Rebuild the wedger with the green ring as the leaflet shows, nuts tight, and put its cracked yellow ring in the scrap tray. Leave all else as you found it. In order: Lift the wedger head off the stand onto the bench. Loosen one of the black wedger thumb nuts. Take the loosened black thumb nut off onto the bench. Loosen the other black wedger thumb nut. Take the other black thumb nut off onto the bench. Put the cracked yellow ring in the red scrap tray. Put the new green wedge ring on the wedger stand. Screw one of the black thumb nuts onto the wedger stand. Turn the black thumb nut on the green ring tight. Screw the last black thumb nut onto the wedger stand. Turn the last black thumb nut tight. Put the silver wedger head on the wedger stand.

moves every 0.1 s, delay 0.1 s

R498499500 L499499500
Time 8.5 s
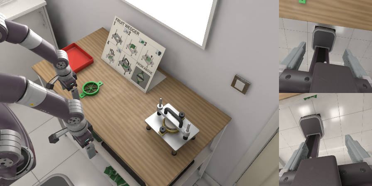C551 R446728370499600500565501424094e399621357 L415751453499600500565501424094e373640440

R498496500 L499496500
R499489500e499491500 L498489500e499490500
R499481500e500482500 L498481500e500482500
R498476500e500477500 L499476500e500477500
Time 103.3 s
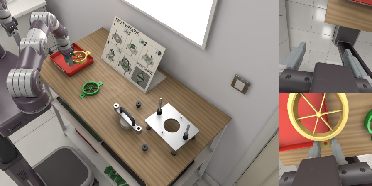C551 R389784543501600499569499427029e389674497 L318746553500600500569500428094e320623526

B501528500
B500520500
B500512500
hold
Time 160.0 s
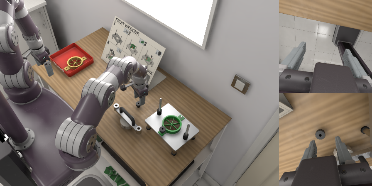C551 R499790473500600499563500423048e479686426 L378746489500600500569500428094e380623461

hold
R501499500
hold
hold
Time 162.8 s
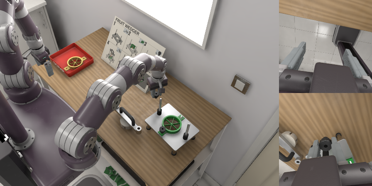C551 R528769466499600501583500556030e494674418 L378746489500600500569500428094e380623461

R542490477499459499500
R538493473500459499500
R535496468500459500500
R531498465500459500500
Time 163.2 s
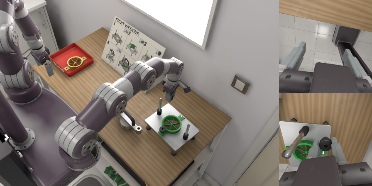C551 R544767454499600500538500593030e503674411 L378746489500600500569500428094e380623461

R528500464500459499500
R525502466500460499500
R520504471499465500500
R512503482499478500500
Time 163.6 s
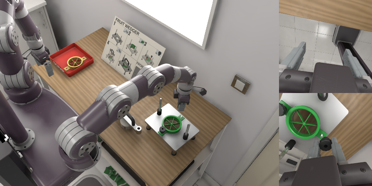C551 R554769441499600500486500599030e509674404 L378745489500600500570500428094e380623461

hold
R500499499500498499500
hold
hold
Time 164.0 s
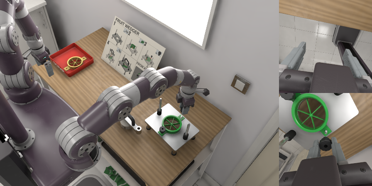C551 R554769441500600500482500598030e509674404 L378745489500600500569500428094e380623461

R499499498
hold
R499504499
R498512500
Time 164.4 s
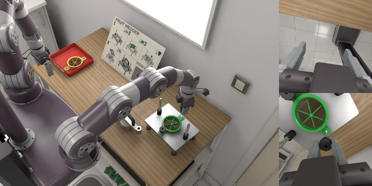C551 R554769441500600500482500598030e509674404 L378745489500600500569500428094e380623461

R498516500
R499515500
R499511499
hold
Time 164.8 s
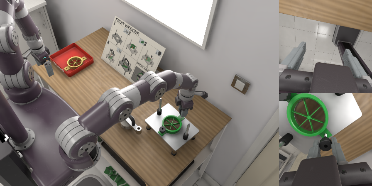C551 R554776441500600500482500598030e510680404 L379745489500600500569500428094e380623461

hold
hold
hold
R499502499
R499506499
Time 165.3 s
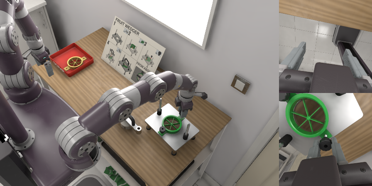C551 R553776441500600500482500598030e510680404 L378745489500600500570500428094e380623461

R499508499
R500508499
hold
R499501499
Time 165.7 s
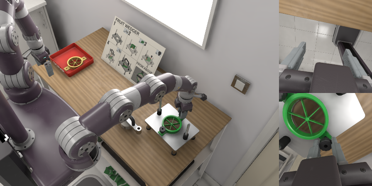C551 R554780441500600500482500598030e510684404 L378745489500600500569500428094e380623461

hold
hold
R499499499500522500500
R499499499500544500500
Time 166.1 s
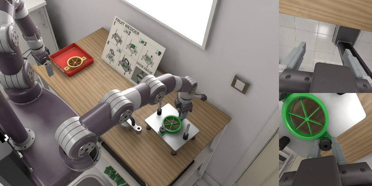C551 R554780441500600500503500600030e510684404 L379745489500600500569500428094e380623461

R499499499501554500500
R499499499501554499500
R499499499500555499500
R499499499501555499500
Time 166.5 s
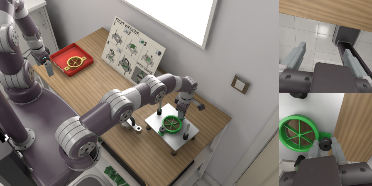C551 R554780441500600499566501575030e509684404 L379745489500600500569500428094e380623461

R499499499501555499500
R499499499501554499500
R499499499501554499500
R499499499500554499500
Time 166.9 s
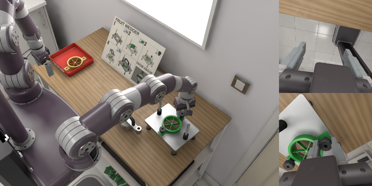C551 R554780441500600500600500496030e509683404 L379745489500600500570500428094e380623461

R499499499500554499500
R499499499500555499500
R499499499500555499500
R499499499500555499500
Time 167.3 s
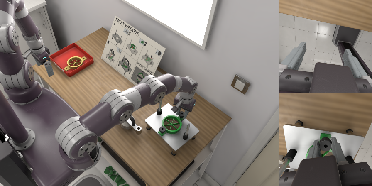C551 R554780441500600500574500433030e509684404 L379745489500600500569500428094e380623461

R499499499500555499500
R499499499500554499500
R499499499500554499500
R498499499500554499500
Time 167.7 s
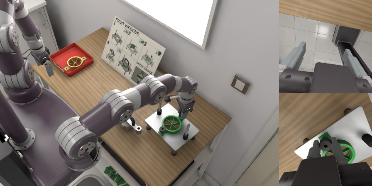C551 R554780441500600499505499400030e509684404 L379745489500600500569500428094e380623461

R498499499500555499500
R498499499500555499500
R498499499501555500500
R498499499501554500500
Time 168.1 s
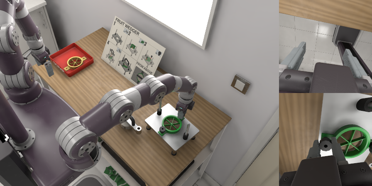C551 R554780441500600499425499434030e509684404 L379745489500600500569500428094e380623461

R498499499501554499500
R498499499501555499500
R499498499500555499500
R499498499500555499500
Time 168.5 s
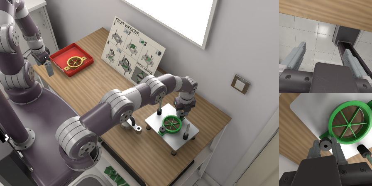C551 R554780441499600499400499497030e509684404 L379745489500600500570500428094e380623461

R499498499500554499500
R499498499500551499514
R499498499500533499500
hold
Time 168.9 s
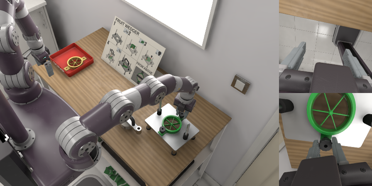C551 R553780441499600499420500560044e510684404 L379745489500600500570500428094e380623461

R499499499500502499500
hold
hold
hold
hold
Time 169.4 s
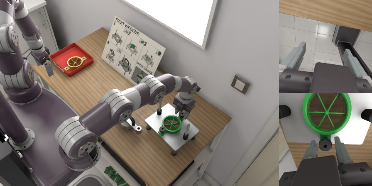C551 R553780441500600499421500561044e509684404 L378745489500600500569500428094e380623461

hold
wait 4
R499499498500478500500
R499499498500455501500
R499499499500446501500
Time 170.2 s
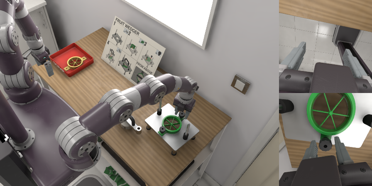C551 R553780441500600499406500534044e509684404 L378745489500600500569500428094e380623461

R499499499500445500500
R500499499500445500500
R500499499500445501500
R499499498500445501500
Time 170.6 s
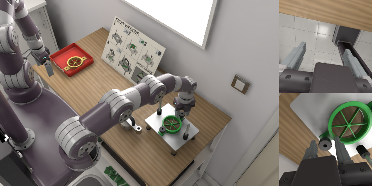C551 R553780441500600499410499457044e509684404 L378745489500600500569500428094e380623461

R499499498500445500500
R499499499500445500500
R499499499500445500500
R500499499499445500500
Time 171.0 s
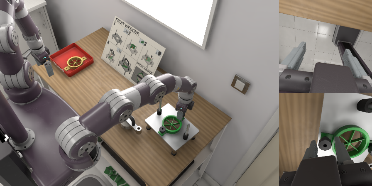C551 R553780441500600500468500405044e509683404 L378745489500600500569500428094e380623461

R500499498499445500500
R499499499500445501500
R499499499500445501500
R499499499500445500500
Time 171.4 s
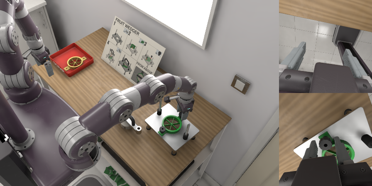C551 R553780441500600500555500416044e509683404 L378745489500600500569500428094e380623461

R500499498499445500500
R500499498499445500500
R499499499500445500500
R499499499500445501500
